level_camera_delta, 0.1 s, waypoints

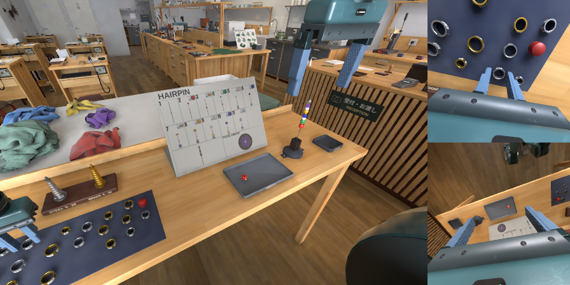R 195 105 329, 0 100 0, -93 0 -36, 110. L -467 459 216, -1 100 0, -87 -1 -50, 32. Base. Camera 476, 0 59 81, 100 0 0

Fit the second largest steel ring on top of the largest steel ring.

R500500500 L500503499500502500499 B500500500
